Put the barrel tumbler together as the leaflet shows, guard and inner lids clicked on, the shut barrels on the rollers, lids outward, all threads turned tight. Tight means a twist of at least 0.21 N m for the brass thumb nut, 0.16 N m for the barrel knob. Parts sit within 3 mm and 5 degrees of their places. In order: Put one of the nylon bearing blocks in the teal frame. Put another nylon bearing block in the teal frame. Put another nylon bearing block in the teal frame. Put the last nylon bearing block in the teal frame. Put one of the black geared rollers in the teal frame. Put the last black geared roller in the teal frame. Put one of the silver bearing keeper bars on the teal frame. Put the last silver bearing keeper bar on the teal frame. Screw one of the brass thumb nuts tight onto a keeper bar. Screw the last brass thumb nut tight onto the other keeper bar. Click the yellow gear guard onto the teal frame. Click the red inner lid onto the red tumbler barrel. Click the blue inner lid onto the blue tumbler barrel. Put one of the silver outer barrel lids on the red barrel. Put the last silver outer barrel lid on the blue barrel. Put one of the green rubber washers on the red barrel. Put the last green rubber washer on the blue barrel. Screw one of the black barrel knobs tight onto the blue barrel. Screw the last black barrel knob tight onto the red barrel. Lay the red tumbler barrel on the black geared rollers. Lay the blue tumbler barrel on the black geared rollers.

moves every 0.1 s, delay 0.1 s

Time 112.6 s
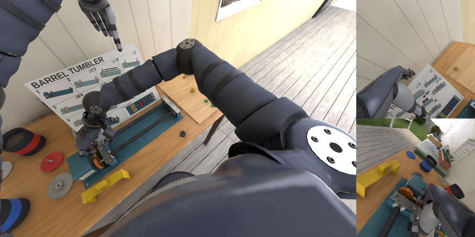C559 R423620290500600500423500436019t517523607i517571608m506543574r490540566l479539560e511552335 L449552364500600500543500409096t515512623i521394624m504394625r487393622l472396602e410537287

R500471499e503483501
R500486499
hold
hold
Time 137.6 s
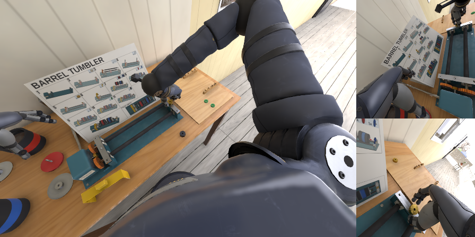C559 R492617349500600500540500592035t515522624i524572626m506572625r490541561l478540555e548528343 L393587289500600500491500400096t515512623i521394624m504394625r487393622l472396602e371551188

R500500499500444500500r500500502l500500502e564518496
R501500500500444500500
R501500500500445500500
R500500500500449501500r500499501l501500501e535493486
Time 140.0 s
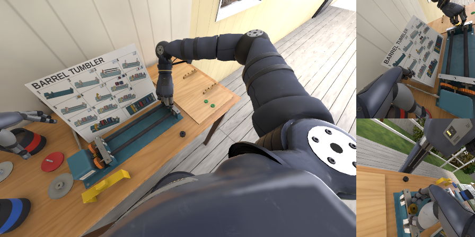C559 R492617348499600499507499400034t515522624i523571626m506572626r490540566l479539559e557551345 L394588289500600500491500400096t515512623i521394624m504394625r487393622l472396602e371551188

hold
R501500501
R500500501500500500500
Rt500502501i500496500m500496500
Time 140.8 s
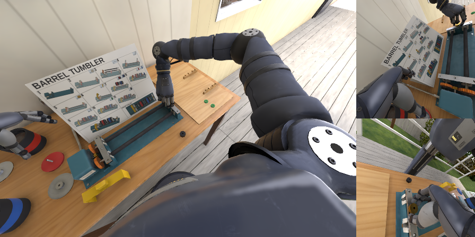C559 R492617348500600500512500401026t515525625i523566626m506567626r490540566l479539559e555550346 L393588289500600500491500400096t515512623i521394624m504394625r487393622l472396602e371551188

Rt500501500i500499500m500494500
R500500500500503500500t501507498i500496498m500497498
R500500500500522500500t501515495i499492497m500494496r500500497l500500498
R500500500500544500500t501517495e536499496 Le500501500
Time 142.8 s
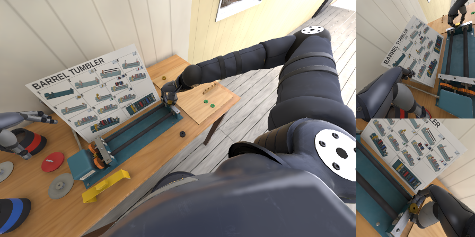C559 R492618349500600499425501566020t514528624i524563626m506562625r490542557l478541551e588546337 L393588289500600500491500400096t515512623i521394624m504394625r487393622l472396602e371551188

R498499500500555499500 Le500502500
R498500500500556499500e444510517
R498499500501556499500t506521493r499501500
R498500500501556498500e444504509 Le500500500
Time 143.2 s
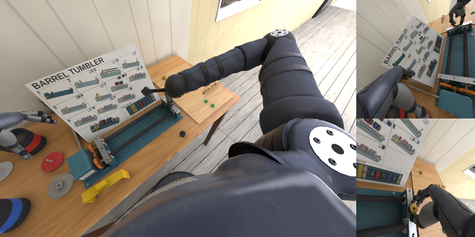C559 R492617349499600499493501600020t514528624i524563626m506562625r490542556l478541551e571550343 L393587288500600500491500400096t515512623i521394624m504394625r487393622l472396602e371551188

R498500500500556498500e444484505 Le500501500
R498500501500556498500e446467500
R498499501500548499500e457465496
R499499501500531499500e475478496
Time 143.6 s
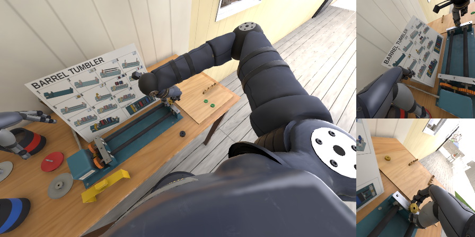C559 R492617348499600500570501572020t514528624i524563626m506562625r490543556l478541551e548544346 L393587289500600500491500400096t515512623i521394624m504394625r487393622l472396602e371551188

R499499502500518499500
R499499502500513500500e493498499
R499499502500512500500t507520494i498489496e491494498
R498500500499511499500e486482495
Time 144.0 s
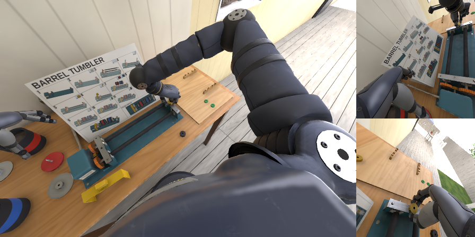C559 R492617348499600500590500543020t514528624i524563626m506562625r490543556l478541551e541539345 L393587289500600500491500400096t515512623i521394624m504394625r487393622l472396602e371551188

R498500500499511499500e472455485
R500499502500513500500e467448479
R500499503500513500500e472463481
R500499503500511500500e479477485
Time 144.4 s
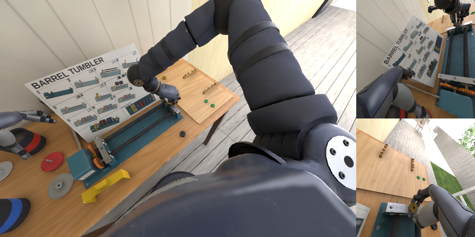C559 R492617348500600500597500526020t516529624i524564625m506562625r490543556l478541551e531524339 L393587289500600500491500400096t515512623i521394624m504394625r487393622l472396602e371551188

R500499503500506500500
hold
hold
hold
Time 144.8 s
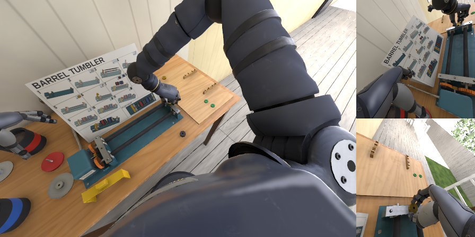C559 R492617348500600500599500515020t516528624i524564625m506562625r490543556l478541551e526518336 L393587289500600500491500400096t515512623i521394624m504394625r487393622l472396602e371551188

Rt503513497i499492498m500496499
Rt501503500i500498500m500499500
Rt500499500i500501500m500501500
R500499503500495500500t500498500i500503500m500502500e504502502
R500500502500475500500t501497500i500504500m500503500e517512510
R500501501499455499500t501496500i500505500m500506500r500500501l500500501e532520516
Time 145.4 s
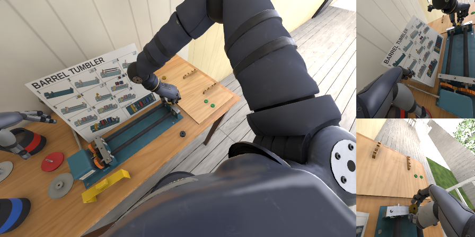C559 R492617349500600500597500523025t515525625i524566626m506565625r490543556l478541551e527518336 L394587289500600500491500400096t515512623i521394624m504394625r487393622l472396602e371551188

R500500501500446500500i500504500m500507500r500499502e540521516
R500499500501444501500t499498500m500505500r500498506l501498505e544521513
R499499500501444501500r500499504l501499503e548517509
R499500500500444500500l501498504
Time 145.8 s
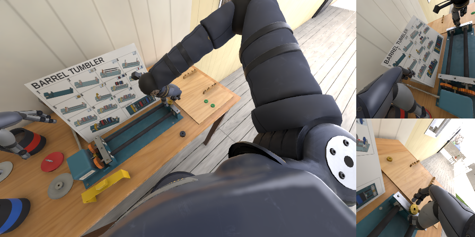C559 R492617349500600499550501586034t516522625i524571626m506571625r490541560l478540554e543527342 L393587289500600500491500400096t515512623i521394624m504394625r487393622l472396602e371551188

R500500499500444500500r500500502l501499503e555508499
R500500499500444500500e563518496
R501501500500444500500r500500502l500500502
R501501500500445501500r500500502
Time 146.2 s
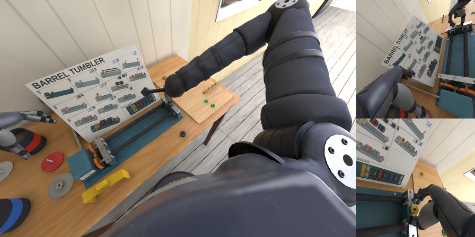C559 R492617349501600499469501595035t515522625i524571626m506572625r490541563l479539558e567533342 L394588289500600500491500400096t515512623i521394624m504394625r487393622l472396602e371551188

R500500500500449501500r500500502l500500502e537493485
R500500499500454501500
R499499499500461501500r500499501e503476492
R499499501500472501500r500499501
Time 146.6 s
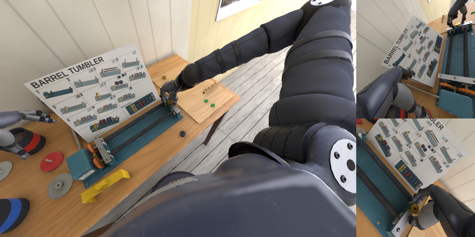C559 R492617348501600500413501550035t515522625i524571626m506572625r490541565l478539560e583530337 L393587289500600500491500400096t515512623i521394624m504394625r487393622l472396602e371551188

R500499502500481501500e485477498
R501500501499484500500e490486499
R501500501500484500500e499500500
R500500501501483500500
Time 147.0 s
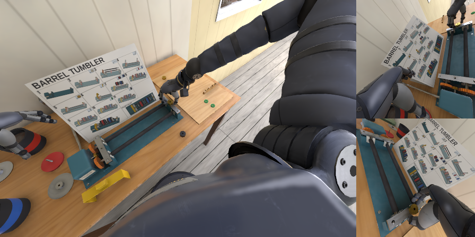C559 R492617348500600500402500521035t515522625i524571626m506572625r490540566l478539560e579521335 L394587289500600500491500400096t515512623i521394624m504394625r487393622l472396602e371551188

R500500500500483500500e518530503
R500500500500478500500e521545504
R501500500500471500500e516550504
R501500500500467500500e504544505
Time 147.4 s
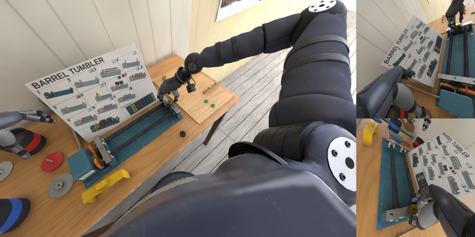C559 R491617348500600500400501490035t515522625i524571626m506572625r490540566l478539560e584533337 L393587289500600500491500400096t515512623i521394624m504394625r487393622l472396602e371551188

R500500500500462500500
R500500500500453500500e473517512
R499500499500446500500
R499500499500444500500e454508514
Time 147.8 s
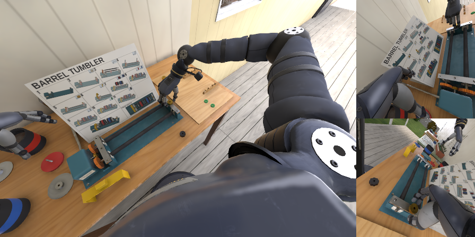C559 R492617348500600500426500433035t515522625i524571626m506572625r490540566l478539560e580547340 L393587289500600500491500400096t515512623i521394624m504394625r487393622l472396602e371551188

R500500500500444500500
R500500500500444500500e449501509
R500500500500454499500
R500500501501476499500
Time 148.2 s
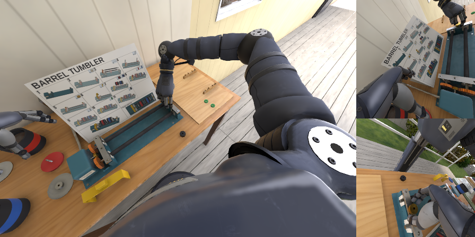C559 R492617348499600499499499400035t515522625i524571626m506572625r490540566l478539560e561550345 L393587289500600500491500400096t515512623i521394624m504394625r487393622l472396602e371551188

hold
hold
hold
hold
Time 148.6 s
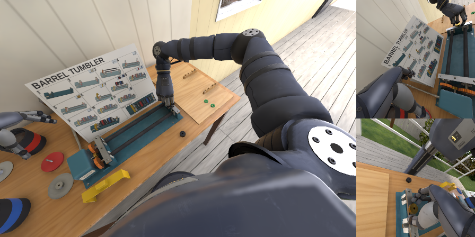C559 R492617348500600500512500401035t515522625i524571626m506572625r490540566l478539560e555550346 L393587289500600500491500400096t515512623i521394624m504394625r487393622l472396602e371551188

Rt500505500i500496500m500497500
Rt500506500i500494500m500495500
Rt500506500i500494500m500495500
R501500499t500506500i500494500m500495500
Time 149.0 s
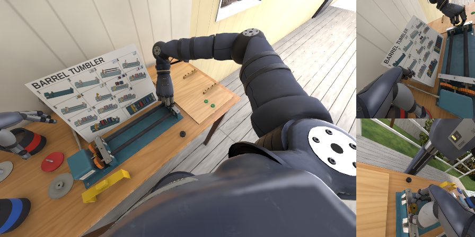C559 R492617348500600500511500401026t515526625i524566626m506568625r490540566l478539560e555550346 L394588289500600500491500400096t515512623i521394624m504394625r487393622l472396602e371551188

R500500499500501500500t500500499i499494500m500495500
R500500500500505500500t500500499i499499499m500495500
R500500500500524500500m500495500e520499499
R500500500500544500500t501508499i499495499m500498499l500500499
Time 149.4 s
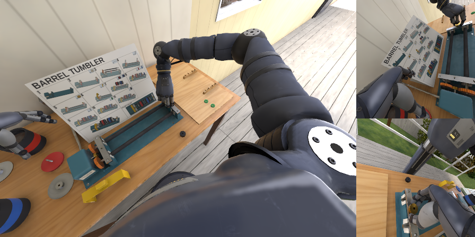C559 R492617348500600500504500400023t515525624i524564626m506563626r490540566l478539560e556550346 L394588289500600500491500400096t515512623i521394624m504394625r487393622l472396602e371551188

R501500501500554500500t502516497i499491499m500497498r500500498l501501498e547496492 Le500501500
R501500501500557500500t503522494i499487497m500493496r500500497l501500497
R500500500500557501500t503522494i498487496m499491496l501501497e546490486
R500500500500555501500t504521494i498486496m499490496r500500497
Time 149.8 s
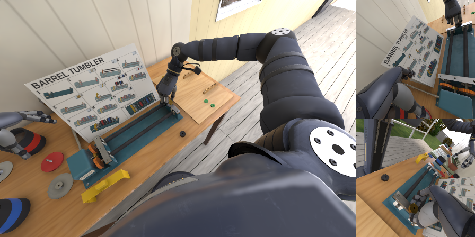C559 R491617348501600500430501428020t513528624i525563626m507563625r490540564l479539558e574549342 L393587288500600500491500400096t515512623i521394624m504394625r487393622l472396602e371551188

R500499500500546501500r500500497l501500498
R499499500500536501500t505521493l500500498
R499500500500532500500m500491496r500500497l500500498e508480494
R500500500500531500500
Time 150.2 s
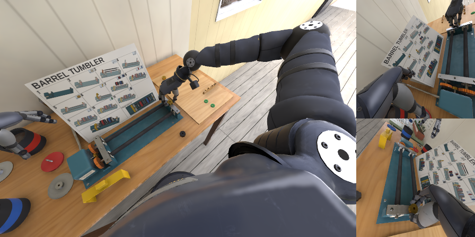C559 R491617348501600500401501485019t513528624i525562626m506562625r490540561l479540555e586543337 L393587289500600500491500400096t515512623i521394624m504394625r487393622l472396602e371551188

R500500499500529500500t505522493r500501497l500501498e505487496
R500500499500527500500e508506497
R500500499500526500500e507518499
R500500499500529500500t507522493r500501498l500501498
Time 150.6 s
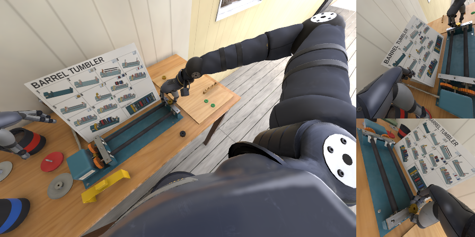C559 R492617348500600500404500527019t513528624i525562626m506562625r490541558l478541553e589538335 L393587289500600500491500400096t515512623i521394624m504394625r487393622l472396602e371551188

R500500499500534500500
R499500500500538500500
R499500500500543500500i497487495r500502499
R499500500500550499500e463510516
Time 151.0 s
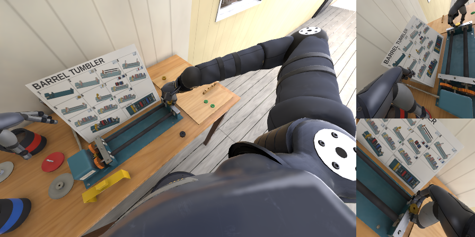C559 R492618349500600499430500571019t514528624i525562626m506562625r490542556l478542551e588546337 L393588289500600500491500400096t515512623i521394624m504394625r487393622l472396602e371551188

R499500500500555499500
R499500500500557499500e445509517
R499500500500557499500
R499500499500557498500e444505509
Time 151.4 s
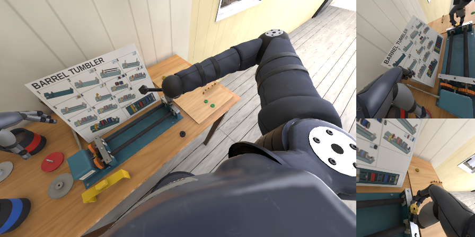C559 R492618349499600499504501600019t513527624i525561626m506562625r490543555l478542551e570550343 L393587289500600500491500400096t515512623i521394624m504394625r487393622l472396602e371551188

R499500499500557498500e445484505 Le499501500
R499500499500556498500e447467500
R499499500500548498500e457466496
R499499500499531499500t508522493m500492497e475480496
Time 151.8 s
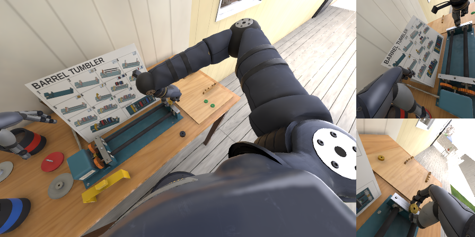C559 R492618348499600501576500564019t513528624i525561626m506562625r490543555l478542551e548544346 L393587289500600500491500400096t515512623i521394624m504394625r487393622l472396602e371551188

R499499501499517500500
R499499501499512500500e493498499
R499499501499511500500e491494498
R499499501499511499500
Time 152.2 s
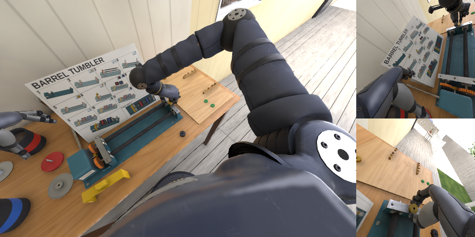C559 R492617348500600500591500542019t515528624i525562626m507562625r490543555l478542551e541539345 L393587289500600500491500400096t515512623i521394624m504394625r487393622l472396602e371551188

R497501498498510499500e482477493
R498501499499511500500e466446480
R499499501500512500500e466450478
R499499502500512500500e476471483
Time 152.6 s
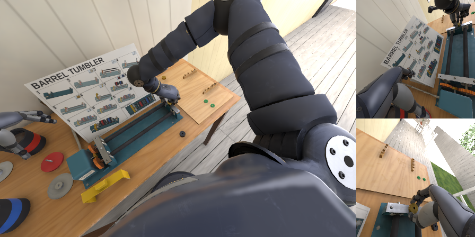C559 R492617348500600500596500527019t516528624i525562626m507562625r490543555l478542551e533526340 L393587289500600500491500400096t515512623i521394624m504394625r487393622l472396602e370551188

R499499502499510500500e482482487
R499499502499506500500
hold
hold
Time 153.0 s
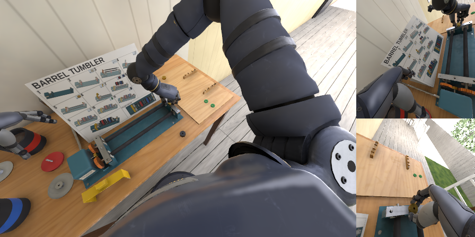C559 R492617348500600500599500515019t516528624i525562626m507562625r490543555l478542551e525518335 L393587289500600500491500400096t515512623i521394624m504394625r487393622l472396602e371551188

Rt504515496i497490497m499494497
Rt501504499i499497499m500498499
Rt500499500i500501500m500501500
R500500501499496500500t501498500i501502500m501502500
R500500501499476500500t501497500i501503500m500503500e517508509
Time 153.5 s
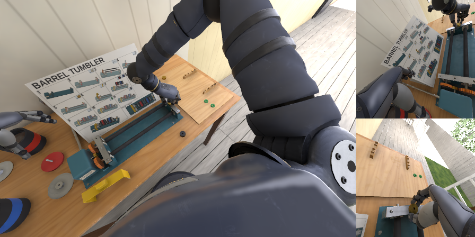C559 R492617348500600500599500515022t515526624i524563626m506563625r490543555l478542551e525518335 L393587289500600500491500400096t515512623i521394624m504394625r487393622l472396602e371551188

R500500500499455500500t501497500i500505500m500505500e535521518
R500500500500446501500t500495500i499508500m500508500r500499502l500499501e545527520
R500500500500445501500t500498500i499506500m500506500r500498506l501498505e547526516
R499500500500444500500i499503500m500503500r500498505e548519510
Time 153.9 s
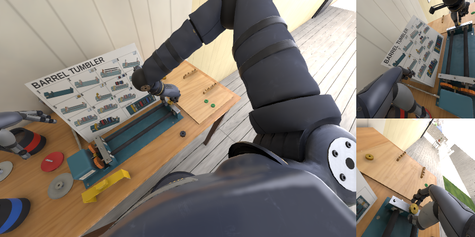C559 R492617348500600499576500566031t515523624i525569626m506569625r490543556l478541551e538524341 L394587289500600500491500400096t515512623i521394624m504394625r487393622l472396602e371551188

R499500500501444500500r500499507
R499500499500444501500i500499499m500499500r500499505l500499504e555507499
R499500499500444501500e564517496
R501501500500444500500r500500502l500500502
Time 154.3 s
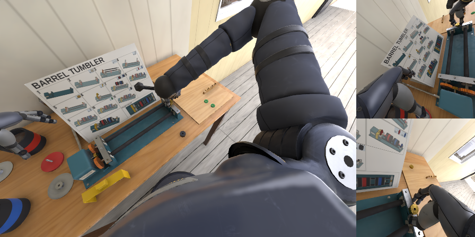C559 R492617349500600499501501600035t515522624i524572626m506572625r490541564l479539556e560530343 L394588289500600500491500400096t515512623i521394624m504394625r487393622l472396602e371551188

R501501500500445500500l500500501
R500500500500448501500e538494485
R500500500500452501500
R500499500500461501500e504477492
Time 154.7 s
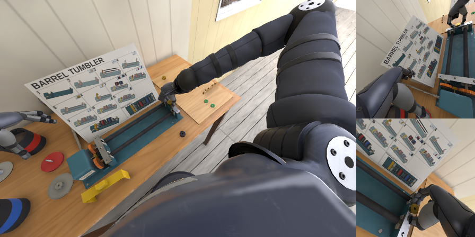C559 R491617348501600500428501569034t515522624i524571625m506571625r490541566l478539559e580532338 L393587288500600500491500400096t515512623i521394624m504394625r487393622l472396602e371551188

R500499501500473501500l501500501
R500500501500481501500e486479498
R500500501499484500500e490486499
R500499502500485500500e497498500
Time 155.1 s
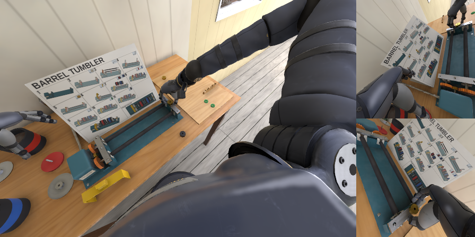C559 R492617348500600500404500530034t515522624i524571625m506571625r490541566l479539560e579522336 L393587289500600500491500400096t515512623i521394624m504394625r487393622l472396602e371551188

R500500501500484500500e508515502
R500501500500483500500
R500500500500478500500e519543504
R500500499500472500500e517551504
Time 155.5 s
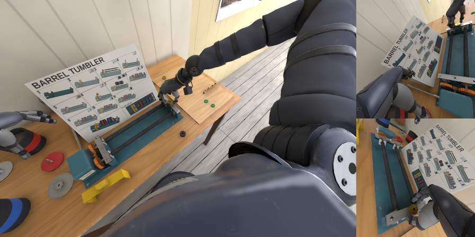C559 R491617348500600500400500506034t515522624i524571625m506571625r490541566l479539560e582527336 L394587289500600500491500400096t515512623i521394624m504394625r487393622l472396602e371551188

R501500500500468501500
R501500500500463501500
R500500500500454500500
R500500499500447500500
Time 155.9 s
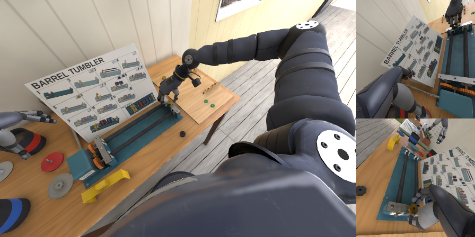C559 R491617348500600500409500460034t515522624i524571625m506571625r490541566l479539560e584544339 L393587289500600500491500400096t515512623i521394624m504394625r487393622l472396602e371551188

R500500499500444500500e456511514
R500501500500444500500
R500500500501444500500e450500509
R500500500501453499500
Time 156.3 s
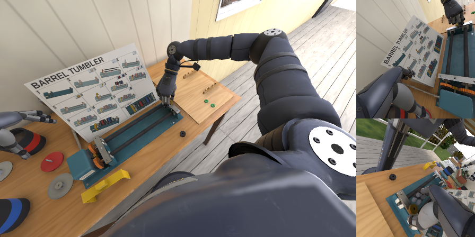C559 R492617348499600499467499406034t515522624i524571625m506571625r490541566l479539560e567550344 L393587288500600500491500400096t515512623i521394624m504394625r487393622l472396602e371551188

R500500501501474499500
R500500501501492499500
hold
hold
